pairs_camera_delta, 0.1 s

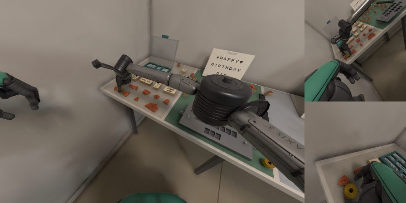R -184 -82 589, -27 67 69, -7 -73 68, 31, tips 15 15 124, 15 78 125, 6 44 75, -10 40 66, -21 39 59. L -352 21 272, 0 71 71, -65 54 -54, 33, tips 16 -23 124, 23 -71 126, 6 -70 125, -10 -40 66, -21 -39 60. Base. Head 0 32. Camera 389, 0 -69 -72

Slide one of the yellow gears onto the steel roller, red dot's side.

R: position x=-1 y=+8 z=+8 rotation rx=+0.1 ry=+0.0 rz=+0.1 grip=+1 thumb thumb_x=+0 thumb_y=+0 thumb_z=+0 index index_x=+0 index_y=+0 index_z=+0 middle middle_x=+0 middle_y=+0 middle_z=+0 ring ring_x=+0 ring_y=+0 ring_z=+0 little little_x=+0 little_y=+0 little_z=-1 | L: position x=+0 y=+0 z=+0 thumb thumb_x=+0 thumb_y=+0 thumb_z=+1 index index_x=+1 index_y=+0 index_z=+0 middle middle_x=-1 middle_y=+0 middle_z=+0 ring ring_x=+0 ring_y=+0 ring_z=+0 little little_x=+0 little_y=+0 little_z=+0 | base forward=+0 left=+0 turn_left=+0.0 | head pan=+0.1 tilt=+0.0
